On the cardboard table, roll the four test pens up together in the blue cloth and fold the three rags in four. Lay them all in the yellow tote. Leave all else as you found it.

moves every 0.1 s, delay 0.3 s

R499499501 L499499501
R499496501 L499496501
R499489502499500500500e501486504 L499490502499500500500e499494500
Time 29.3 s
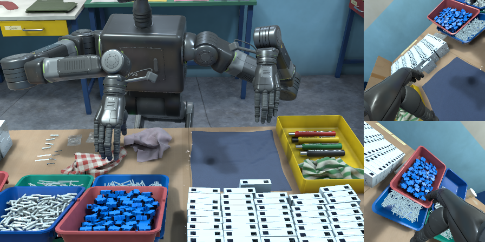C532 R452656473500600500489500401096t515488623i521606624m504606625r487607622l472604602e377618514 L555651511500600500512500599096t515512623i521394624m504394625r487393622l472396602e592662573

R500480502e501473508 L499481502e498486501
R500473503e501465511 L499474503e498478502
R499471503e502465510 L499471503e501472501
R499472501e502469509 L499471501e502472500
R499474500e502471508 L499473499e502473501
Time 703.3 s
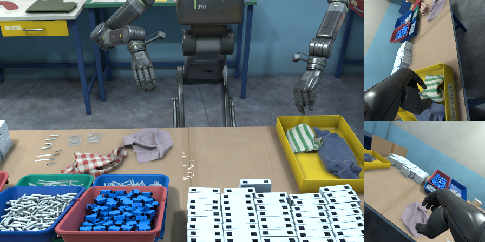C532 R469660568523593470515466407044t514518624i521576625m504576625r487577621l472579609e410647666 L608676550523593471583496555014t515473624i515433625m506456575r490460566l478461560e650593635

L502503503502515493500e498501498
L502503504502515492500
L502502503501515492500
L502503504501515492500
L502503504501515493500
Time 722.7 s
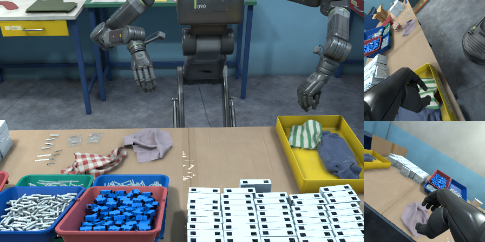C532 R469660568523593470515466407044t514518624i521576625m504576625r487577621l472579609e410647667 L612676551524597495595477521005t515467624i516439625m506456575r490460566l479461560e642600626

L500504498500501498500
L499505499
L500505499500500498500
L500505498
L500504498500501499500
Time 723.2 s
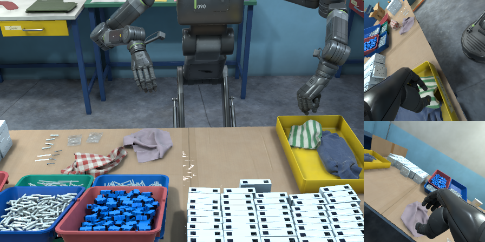C532 R469660568523593470515466407044t514518624i521576625m504576625r487577621l472579609e410647667 L612678550526596495595475519005t515467624i516439625m506456575r490460566l479461560e640601624

L500505499500501499500
L500504499500501498500
L500505499
L499505499500500499500e496499496
L499505500
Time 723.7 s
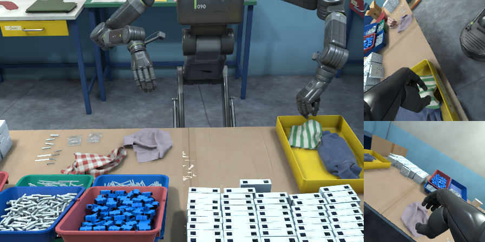C532 R469660568523593470515466407044t514518624i521576625m504576625r487577621l472579609e410647667 L612681549528596495594473519005t515467624i516439625m506456575r490460566l479461560e638603622

L500504499500500499500
L500504500
L499505500500500499500
L499505500500500499500
L499505500
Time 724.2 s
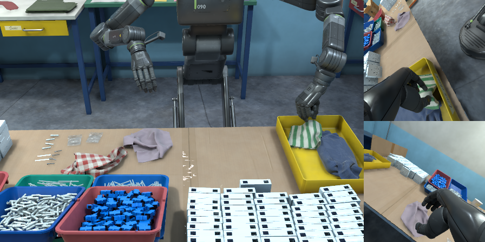C532 R469660568523593470515466407044t514518624i521576625m504576625r487577621l472579609e410647666 L612684548530595495594471518005t515467624i516439625m506456575r490460566l479461560e637603621

L500505500500500499500
L500505500
L500505501
L499505501
L499505500500500500500
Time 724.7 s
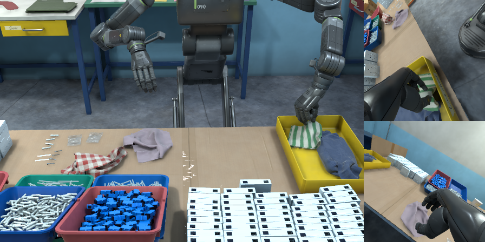C532 R469660568523593470515466407044t514518624i521576625m504576625r487577621l472579609e410647666 L612687548532595496593469518005t515467624i516439625m506456575r490460566l479461560e635605620

L499505500
L499505500t500499500i500501500
L499505501t500494498i500506498m500500498r500500498l500500499
L499505501t501488496i502512496m500500497r500500497l501500497
L499504500t501488496i502511496m500500497
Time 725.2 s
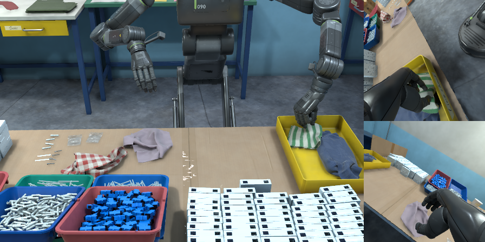C532 R469660568523593470515466407044t514518624i521576625m504576625r487577621l472579609e410647666 L611691547532595496593469518005t515467624i516439625m506456575r490460566l479461560e634607619

L499504500m500500497r500500497l501499497
Lt500494498m500500497r500500497l501500497
Lt500495499i500505499m500500497r500500497
L500499501t500496499i500503499m500500497r500500497l500500498
Lt500498500i500502500m500500497r500500497l500500498
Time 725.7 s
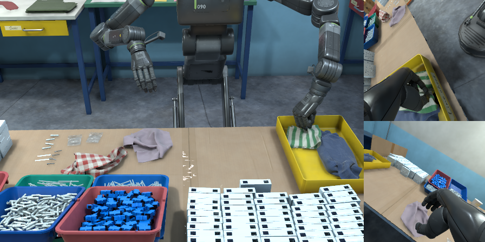C532 R469660568523593470515466407044t514518624i521576625m504576625r487577621l472579609e410647666 L611693547532595496593469518000t516460622i517446623m506456571r490460562l479460556e633609619

Lt500499500i500501500m500500497r500499498l500499498
Lt500500501i500499500m500500499l500500499
Lt500504501i500495501m500500502r500500502l500500502
Lt500509501i499491501m500503505r500500506l500501505
L501498501t499513501i498487501m500502505
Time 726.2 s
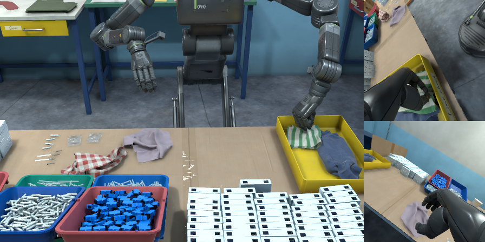C532 R469660568523593470515466407044t514518624i521576625m504576625r487577621l472579609e410647666 L611693547532595496593469518000t516461623i517446624m506456566r491460558l479460553e633609619

Li499490501m500501504r500501503
L500498501r499500502l500500502
Lm500499502r499500502
Ll500500502
Lm500499502
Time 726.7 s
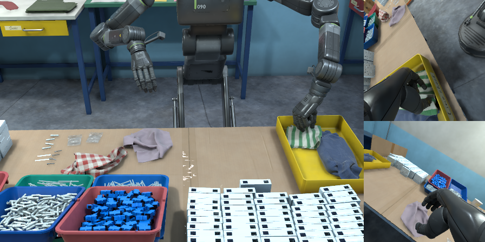C532 R469660568523593470515466407044t514518624i521576625m504576625r487577621l472579609e410647666 L611693547532595496593469518014t515473624i515432625m506458572r491460564l479461557e633608619

L500498501
L500497501
L500495501
L500491501500499500500
L500486500499498501500
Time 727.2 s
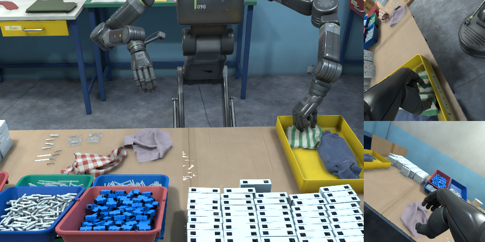C532 R469660568523593470515466407044t514518624i521576625m504576625r487577621l472579609e410647666 L611693547532595496593469518016t515475624i515431625m506457574r490460566l478461560e633608619

L500486500
hold
L500497501500500501500
hold
hold
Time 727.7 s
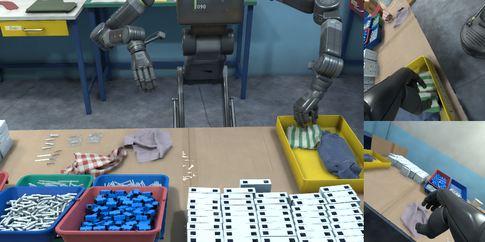C532 R469660568523593470515466407044t514518624i521576625m504576625r487577621l472579609e410647666 L611688547531595496593470520016t515475624i515431625m506456575r490460566l478461560e635606620

L500485502500494503500e506490503
L499470503500489506500
L497464503499486507500
L495470506499487507500
L493477506499486508500
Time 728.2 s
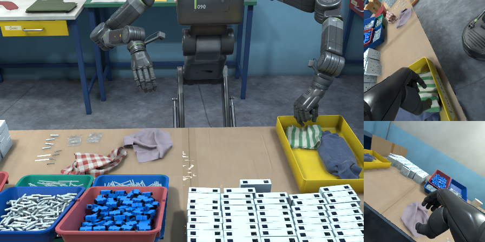C532 R469660568523593470515466407044t514518624i521576625m504576625r487577621l472579609e410647666 L610681548526597498593476529016t515475624i515431625m506456575r490460566l478461560e638602622

L491482507498486508500
L489487508498486507500
L489487508498486507500e511490512
L489487508498487507500
L489487508498487507500
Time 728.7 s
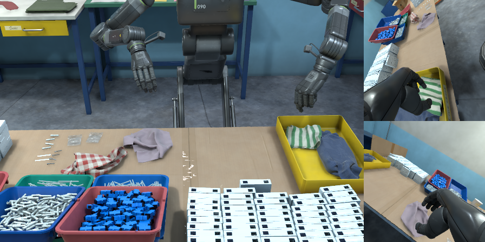C532 R469660568523593470515466407044t514518624i521576625m504576625r487577621l472579609e410647667 L606672551514599500586487550016t515475624i515431625m506456575r490460566l478461560e646598629

L489488509498486508500
L490487508498486508500
L490488508499486507500
L489487508499486507500
L488488509498486507500
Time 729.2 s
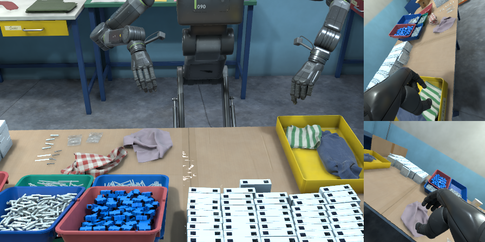C532 R469660568523593470515466407044t514518624i521576625m504576625r487577621l472579609e410647666 L600666555501600499572500569016t515475624i515431625m506456575r490460566l478461560e651594636

L488489509497486507500
L486491510497486506500
L484493512496486505500
L482493513496486505500
L482494513496486505500
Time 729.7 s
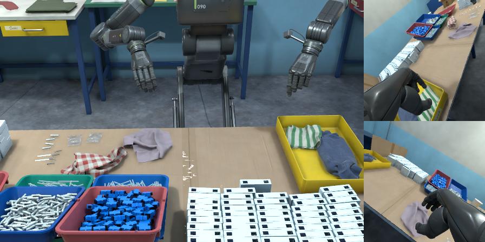C532 R469660568523593470515466407044t514518624i521576625m504576625r487577621l472579609e410647667 L594660559490599494552510585016t515475624i515431625m506456575r490460566l478461560e654590641

L483494512496485505500
L483493512495485505500
L483493511495485505500e500510500
L483494511495486505500
L489495506497491504500
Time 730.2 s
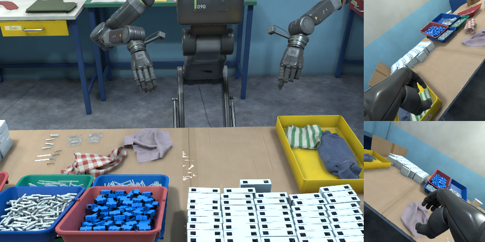C532 R469660568523593470515466407044t514518624i521576625m504576625r487577621l472579609e410647667 L584657566484597482526521594016t515475624i515431625m506456575r490460566l478461560e657594645

hold
L500499500
hold
hold
hold
